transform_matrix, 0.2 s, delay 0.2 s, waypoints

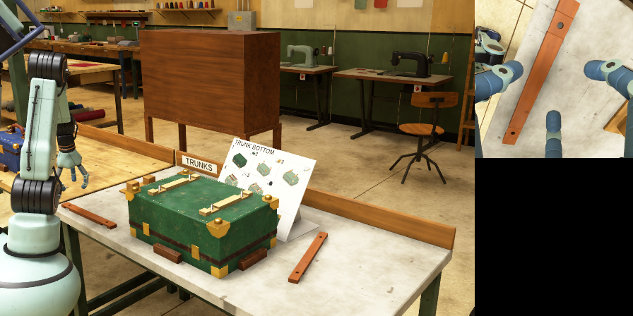R 244 301 122, 12 13 -99, 99 -6 11, 68, tips 0 -42 146, 36 21 147, -37 21 147. Base. Camera -615 -1316 774, 71 63 -31, 66 -75 -1
matrix: 0.047 0.992 0.117 0.244 0.990 -0.061 0.125 0.301 0.131 0.110 -0.985 0.122; gripper: 0.068; thumb: 0.000 -0.042 0.146; index: 0.036 0.021 0.147; middle: -0.037 0.021 0.147
base: 0.000 0.000 0.000

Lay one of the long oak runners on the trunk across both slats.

matrix: -0.045 0.999 0.000 0.255 0.999 0.045 0.000 0.325 0.000 0.000 -1.000 0.098; thumb: 0.000 -0.043 0.146; index: 0.036 0.021 0.146
